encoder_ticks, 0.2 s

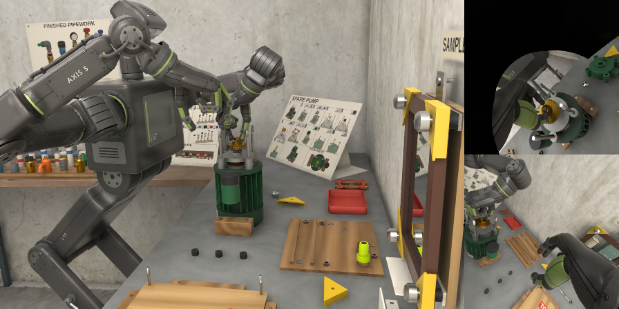R joints 118 84 -82 115 118 -74 6, 374 -283 344, 1 25 -97, 81 56 15, 43, tips 15 18 124, 24 75 125, 6 76 126, -10 40 66, -22 40 60. L joints 102 10 -84 87 137 -110 -102, 328 5 250, 0 0 -100, 99 -17 0, 8, tips 15 -30 125, 15 -63 125, 7 -43 72, -10 -41 63, -21 -39 58. Torso joints 325. Base. Camera 724 -1033 487, -36 90 -25, 93 36 -5
3393,3007,1116,3358,3390,1202,2121,43,15,18,124,24,75,125,6,76,126,-10,40,66,-22,40,60,3203,2160,1095,3036,3611,799,886,8,15,-30,125,15,-63,125,7,-43,72,-10,-41,63,-21,-39,58,325,0,0,2048

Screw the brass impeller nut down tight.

3393,3007,1116,3358,3389,1202,2121,42,15,18,124,24,75,125,6,76,126,-10,40,66,-22,40,60,3203,2170,1094,3040,3615,817,912,8,15,-31,125,16,-63,125,6,-43,74,-10,-41,65,-21,-39,58,325,0,0,2048
